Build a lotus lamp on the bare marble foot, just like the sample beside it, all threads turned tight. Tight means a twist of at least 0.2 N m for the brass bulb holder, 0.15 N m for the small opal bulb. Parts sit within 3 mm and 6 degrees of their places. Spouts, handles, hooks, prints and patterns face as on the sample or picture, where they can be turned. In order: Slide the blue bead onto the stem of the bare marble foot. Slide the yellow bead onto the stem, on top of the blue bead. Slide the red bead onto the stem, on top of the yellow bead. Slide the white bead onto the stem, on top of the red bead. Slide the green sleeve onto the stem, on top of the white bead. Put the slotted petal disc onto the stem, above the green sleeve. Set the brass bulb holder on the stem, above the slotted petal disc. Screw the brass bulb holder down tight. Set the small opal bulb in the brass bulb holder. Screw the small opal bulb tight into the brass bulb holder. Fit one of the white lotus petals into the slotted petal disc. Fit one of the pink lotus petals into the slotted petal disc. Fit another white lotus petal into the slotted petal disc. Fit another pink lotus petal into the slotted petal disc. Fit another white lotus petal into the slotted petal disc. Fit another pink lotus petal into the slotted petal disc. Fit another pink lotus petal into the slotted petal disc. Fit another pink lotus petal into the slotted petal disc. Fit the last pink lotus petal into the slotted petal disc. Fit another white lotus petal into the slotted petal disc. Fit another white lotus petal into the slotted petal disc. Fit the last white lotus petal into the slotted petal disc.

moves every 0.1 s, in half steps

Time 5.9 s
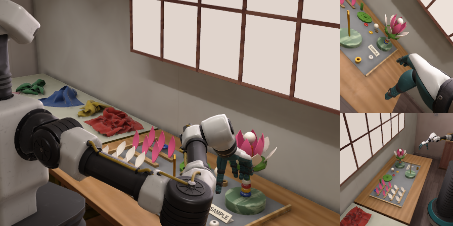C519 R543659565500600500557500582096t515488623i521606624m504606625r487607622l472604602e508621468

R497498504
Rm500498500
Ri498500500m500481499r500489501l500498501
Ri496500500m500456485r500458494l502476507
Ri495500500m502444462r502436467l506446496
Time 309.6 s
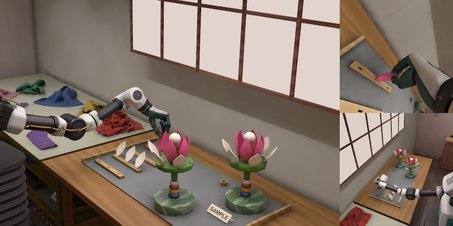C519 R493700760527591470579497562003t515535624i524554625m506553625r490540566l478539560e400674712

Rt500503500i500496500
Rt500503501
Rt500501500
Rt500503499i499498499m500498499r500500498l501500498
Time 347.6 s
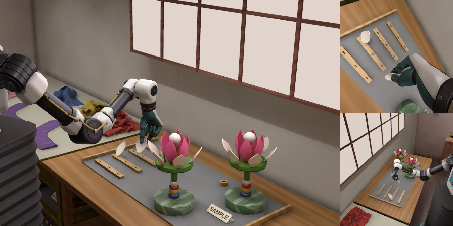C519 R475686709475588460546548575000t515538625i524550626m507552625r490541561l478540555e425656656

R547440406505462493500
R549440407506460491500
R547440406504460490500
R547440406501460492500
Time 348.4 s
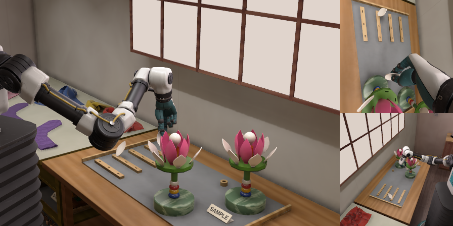C519 R495665673508589456506544590000t515538625i524550626m507552625r490541561l478540555e449639613

R525474447495476495500
R518482460497480495500
R512492474498484498500
R507496481498488498500
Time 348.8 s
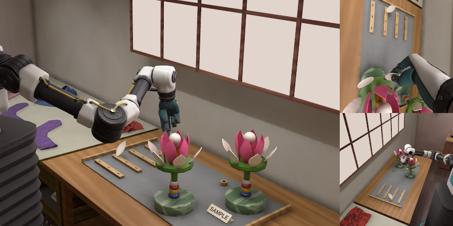C519 R499663666517588456495546589000t515538625i524550626m507552625r490541561l478540555e453627602

R504498488498492500500
R501496492500494500500
R498498498
hold
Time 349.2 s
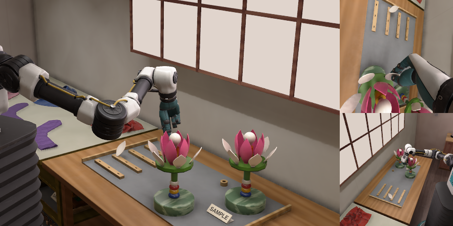C519 R500663664518588456492546589000t515538625i524550626m507552625r490541561l478540555e453624599

hold
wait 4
R498498502
hold
R498496502498500498500
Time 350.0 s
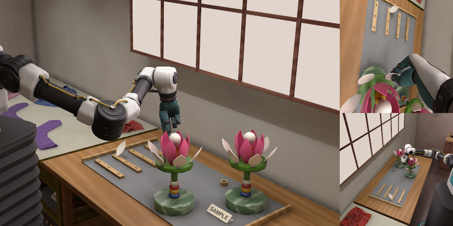C519 R500663665518588456492546589000t515538625i524550626m507552625r490541561l478540555e453624599

hold
R498496502
R498498500500500502500
R502502500497502506500
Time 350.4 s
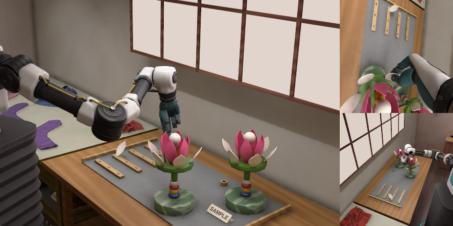C519 R500663665519588456492546588000t515538625i524550626m507552625r490541561l478540555e453625600

R501504504494504509500
R499508506494504509500
R497508504
R498510500
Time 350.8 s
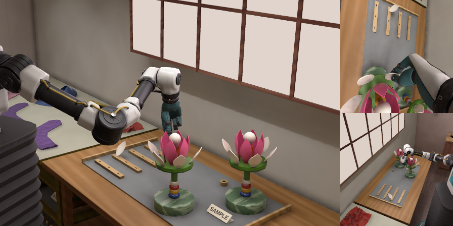C519 R500665665513587453492548587000t515538625i524550626m507552625r490541561l478540555e452632607

R496512497
R497514495
R499514494
R501512494
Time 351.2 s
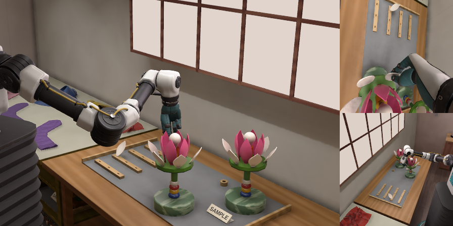C519 R500668665513587453492548587000t516538625i524550626m507552625r490541561l478540555e452632606

R501508496
R499504496
hold
hold
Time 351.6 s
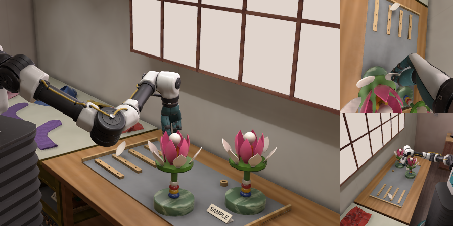C519 R500668665513587453492548587000t515538625i524550626m507552625r490541561l478540555e451632606

R498500500t501505498i499498499
R498498502t500502500i500499500m500499500
R498496500t500499500i500501500m500501500
R498492500t500497500i501505501m500504500
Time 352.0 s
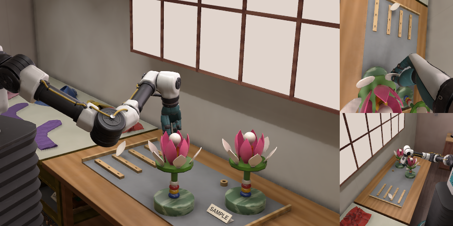C519 R500668665513587453492548587000t515537625i524549625m507552625r490541561l478540555e451633606

R495482503t500496500i501509502m500506500
R494468513t500488499i500520500m500512500r500500502l500500502
R487452528502508500500t500491499i500520498l501499503
R481448544504516503500t500495499i499511498
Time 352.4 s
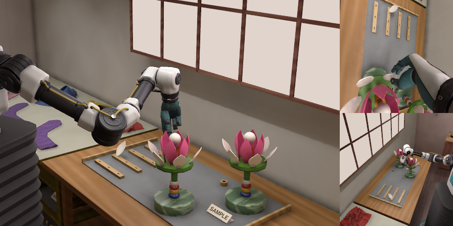C519 R500663667512587453493548587020t515528625i524563626m507563625r490541562l478540556e452633610

R472472564509526506500i500503499r500500502l501499502
R462504583515534508500t500501500i500498501r500500502l500500502
R455532594515538510500
R452542598512538512500r500500502
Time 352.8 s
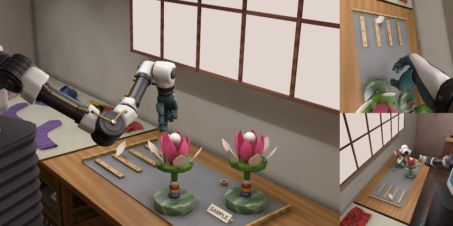C519 R493663682498591459510541591023t515527624i524566626m507565625r490541564l479539559e448641624

R452550600508538513500m500501500r500499501l500500501
R452550600506536513500r500499501
R449550601502536512500
R448548599500534512500
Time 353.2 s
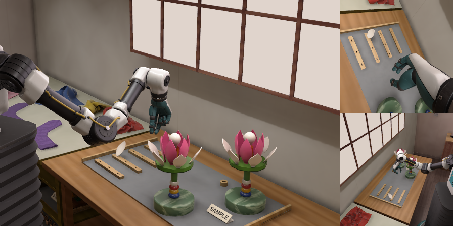C519 R483673702480592466529539587023t515528624i524566626m507566625r490540566l479539560e438650644

R448548597500534510500
R448548597498534510500
R448548597498534510500
R448548599498534510500
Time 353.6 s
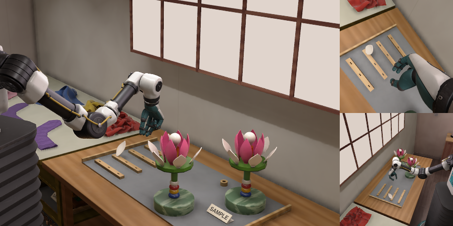C519 R473683722465589471545543578023t515528624i524566626m507566625r490540566l479539560e427651661

R446550597497534508500
R446548595497536508500
R443550592497536508500
R446548585499534508500
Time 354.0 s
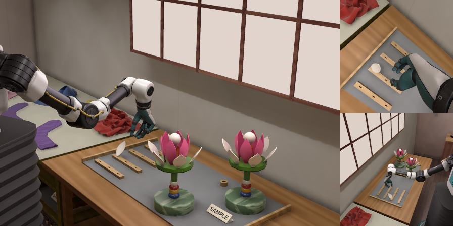C519 R462693741453586479559548565023t515528624i524566626m507566625r490540566l479539560e418647675

R456542562497528506500
R470530538497522504500
R483516516498514500500
R491504505500506500500
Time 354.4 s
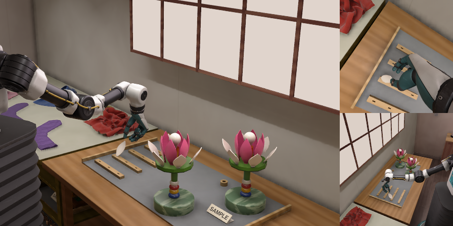C519 R456700751447584485567552554023t515528624i524566626m507566625r490540566l479539560e414642682

hold
hold
hold
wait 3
R497496495
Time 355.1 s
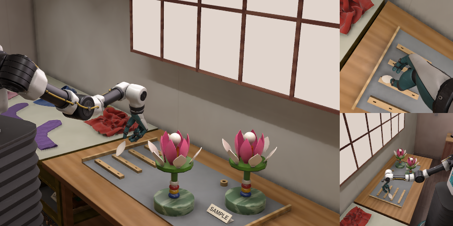C519 R456701751447584485567552554023t515528624i524566626m507566625r490540566l479539560e414642682

hold
hold
hold
R492504497t500505500i500494500m499496500
R485516496
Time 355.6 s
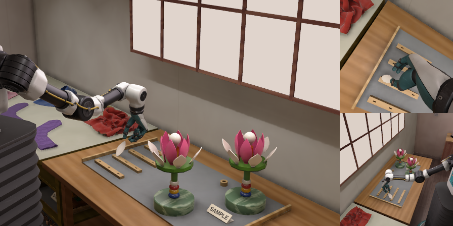C519 R455701750447584485567552554022t515528624i524565626m507565625r490540566l479539560e414643682

R475530492i500494499m500496500
R471536491t500504500i500494499m500496500
R473534490t500504500i500495500m500496500
R479526493t500504500m500496500
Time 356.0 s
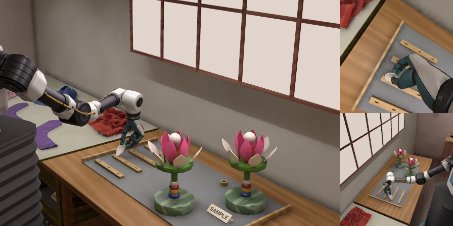C519 R451708749447584485567552554009t515534624i524557625m506560625r490540566l479539560e411647679

R486514496t500504500i500496500m500496500
Rt500504500i500495500m500496500
Rt500504500i500495500m500496500
Rt500504500m500496500
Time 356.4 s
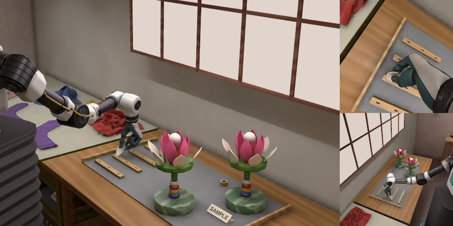C519 R450710749447584485567552554001t515538625i524553626m506555625r490540566l479539560e410648679

Rt500499500i499499500m500496501
Rt500504499i499497499m500500499
Rt500505498i499496498m500500499r500500498l500500498
Rt500507498i499495499m500500499r500500497l501500497
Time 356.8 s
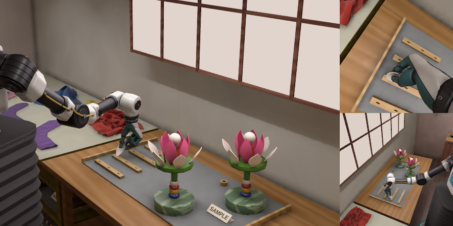C519 R450710749447584485567552554000t515538625i524551626m506553625r490540565l479539559e410648679

Rm500499500
Rr500500497l501501498
Rr500501498l500501498
hold
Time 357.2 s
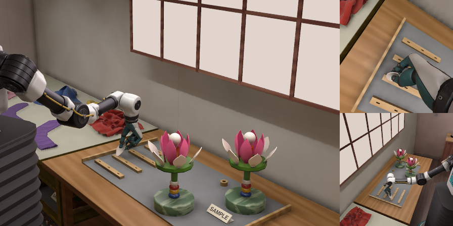C519 R450710749447584485567552553000t515538625i524551626m506553625r490541562l479540556e410648679

R498494498
R498482500
R498468500
R500458502
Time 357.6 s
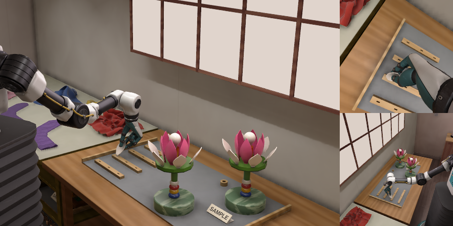C519 R450708749447584485567552553000t515538625i524551626m506553625r490541561l479540555e410649679

R498462500
R498472500
hold
hold
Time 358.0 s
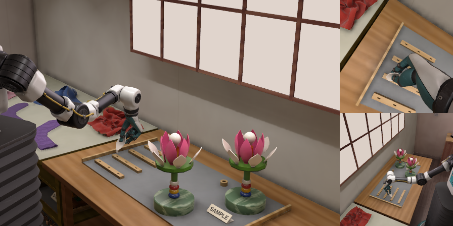C519 R450703749447584485567552553000t515539624i524551626m506553625r490541561l479540555e410649679

hold
R510490487
R524482474
R544472450498500500500t502506499i500497499m500498499r499500499
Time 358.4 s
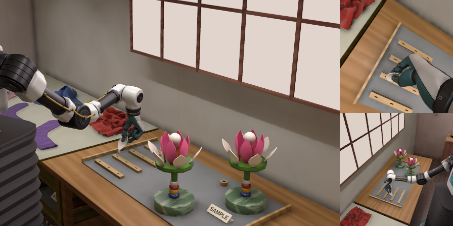C519 R453701746447584485567552553000t515539625i524551626m506553625r490541561l479540555e411649677

R559464434
R571458424
R574456419498498498500
R574454419
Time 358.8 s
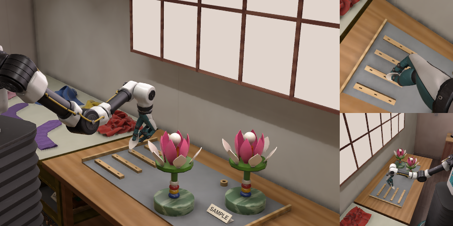C519 R467694731448584484567552553000t515539625i525551626m507553625r490541561l479540555e420651669

R572454418498498498500
R572452418
R570452416501498496500
R570452414
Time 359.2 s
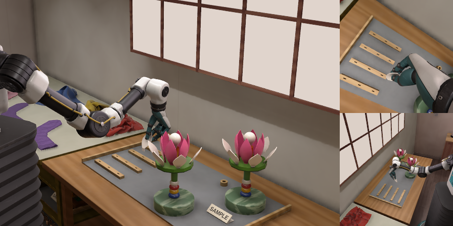C519 R482685715450585483568550554000t515539625i525551626m507553625r490541561l479540555e431650657

R570452416501500496500
R570452416499500496500
R568452416
R566454415501500496500
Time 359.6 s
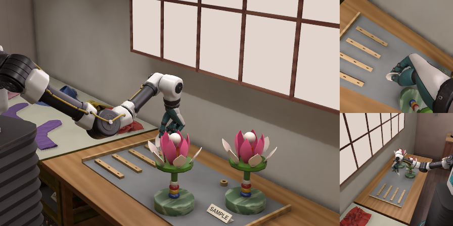C519 R496677698452586483569549554000t515539625i525551626m507553625r490541561l479540555e442645645

R566452413501500496500
R567452411501500494500
R567450411503500492500
R563454411503502492500m499497498
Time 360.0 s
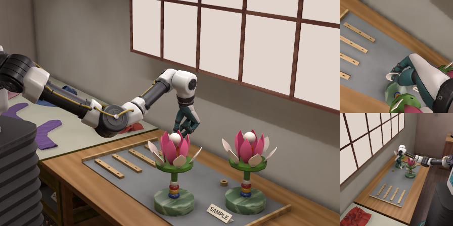C519 R510668681456588484571545555000t515539625i525551626m506553625r490541561l479540555e450637633

R557456408503502494500
R546466412501500496500
R535476421
R522486439
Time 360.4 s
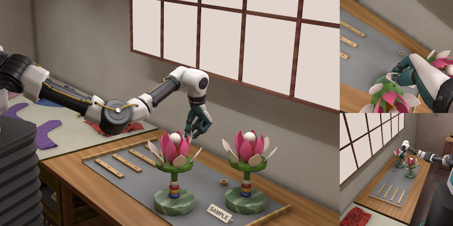C519 R519663665457589485572543555000t515539625i525551626m506553624r490541561l479540555e455629621

R513494454
R507498467
R504500476
R500500486
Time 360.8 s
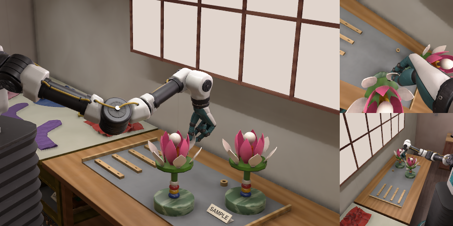C519 R521663659457589485572544555000t515539625i525551626m506553624r490541561l479540555e456627615

R497498491
hold
R496496497
hold
hold
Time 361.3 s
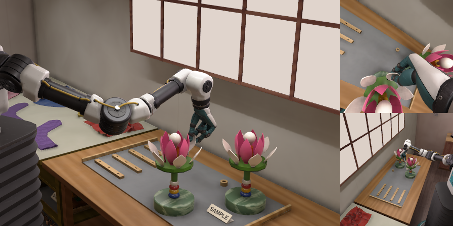C519 R522663658457589485572544555000t515539625i525551626m506553624r490541561l479540555e456626614

R498498500497502504500
R498500498495504507500
R498504500494506511500
R498504500494506509500
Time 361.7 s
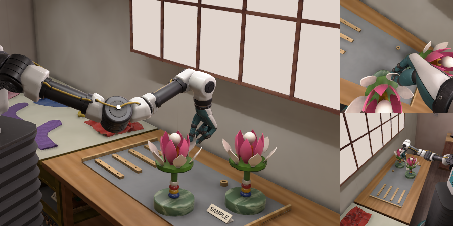C519 R522664658452586484571549551000t515539625i525551626m506553624r490541561l479540555e456627619

R496504501495504505500
R496506499
R494510497
R494512497
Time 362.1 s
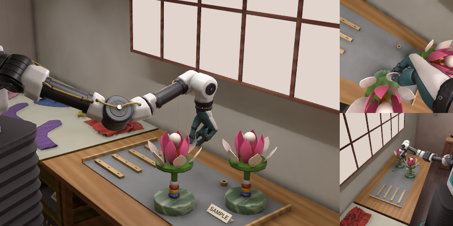C519 R522666658451585483570551549000t515539625i525551626m506553624r490541561l479540555e456627623

R493514495
R493514495t502506498i498497499m500498500
R491512494
R491510494
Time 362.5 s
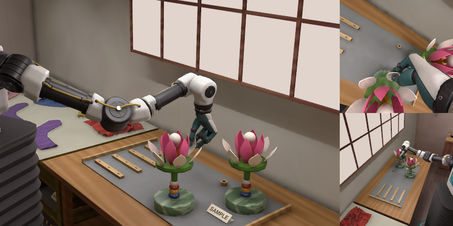C519 R521668658451585483571551550000t516539625i524551626m506553625r490541561l479540555e456628622

hold
hold
hold
R496500499t500503499i500498499m500499499
R496496499t500499500i500499500m500499500
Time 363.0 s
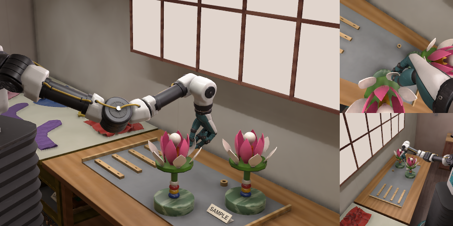C519 R522668657451585483571551550000t516539625i524551626m506553625r490541561l479540555e456628622

R496496499t500498500i500502500m500502500
R496494497t500496500i500505500m500505500
R502484500t500490500i500513500m500511500r500500501l500500501
R510470504t500479499i499524500m500521500r500500502l500500502
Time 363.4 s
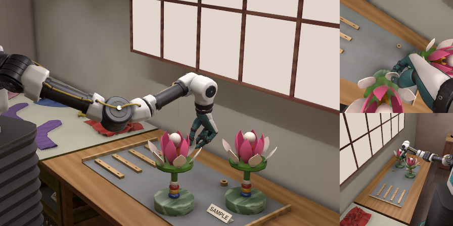C519 R522667657451585483571551549013t516532625i524559626m506560625r490541561l478540556e456627623

R520448511501500496500i499517499m500519500r500499504l500499503
R527426519501500494500t499487500i499514499
R524404528504502488500r500500502l501499502
R517394533504504486500r500500502
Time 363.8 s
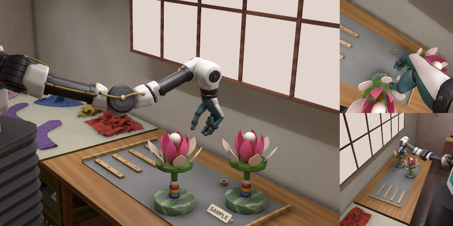C519 R528653662455588485573546550046t515516625i523577625m506577625r490540565l479539559e458619634

R511392534505504483500l501500501
R507398532506504485500
R504420525506502487500
R501444516504502490500
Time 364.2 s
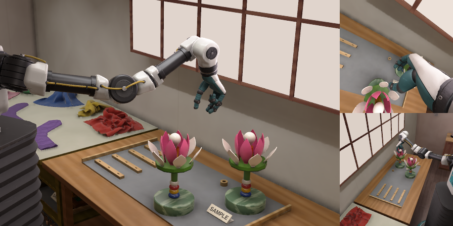C519 R531635668463592489579537550046t515516625i523577625m506577625r490540566l479539559e459612640

R499470508
hold
R494496499
hold
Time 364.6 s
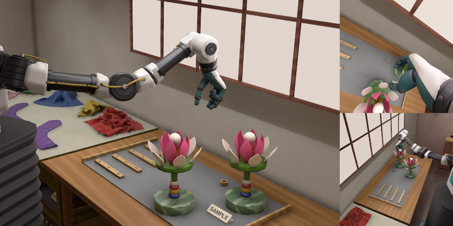C519 R531633669464593489579536549046t515516625i523577625m506577625r490540566l479539559e459610642

hold
hold
hold
hold
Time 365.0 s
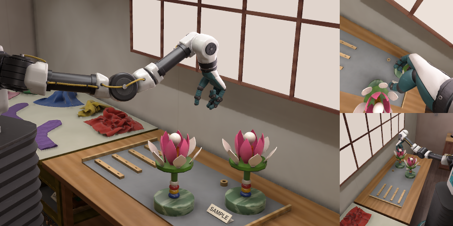C519 R531633669464593489579536549046t515516625i523577625m506577625r490540566l479539559e459610642

hold
hold
hold
hold
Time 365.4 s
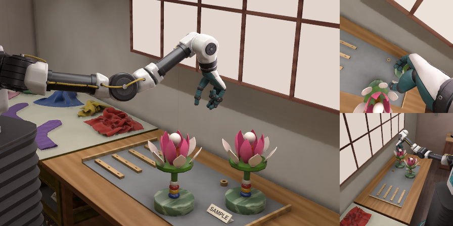C519 R531633669464593489579536549046t515516625i523577625m506577625r490540566l479539559e459610642

done
